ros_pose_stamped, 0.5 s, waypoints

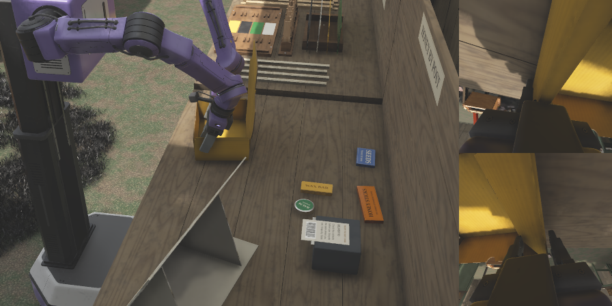R 464 -102 60, -38 3 -92, 14 -99 -9, 53. L 432 129 23, -34 -5 -94, 14 -99 0, 13. Base. Camera 750 -1527 1011, -12 82 -56, 99 15 0
right_pose: {position: {x: 0.4636, y: -0.1018, z: 0.0596}, orientation: {x: -0.977, y: -0.079, z: 0.194, w: 0.030}}
right_gripper: {position: 0.0529}
left_pose: {position: {x: 0.4324, y: 0.1289, z: 0.0226}, orientation: {x: 0.982, y: 0.070, z: -0.176, w: 0.013}}
left_gripper: {position: 0.0134}
base: {forward: 0.0000, left: 0.0000, turn_left: 0.000}

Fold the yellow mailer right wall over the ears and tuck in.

right_pose: {position: {x: 0.4673, y: -0.1129, z: 0.0334}, orientation: {x: -0.979, y: -0.072, z: 0.190, w: -0.004}}
right_gripper: {position: 0.0408}
left_pose: {position: {x: 0.4319, y: 0.1295, z: 0.0137}, orientation: {x: 0.978, y: 0.070, z: -0.194, w: 0.013}}
left_gripper: {position: 0.0072}
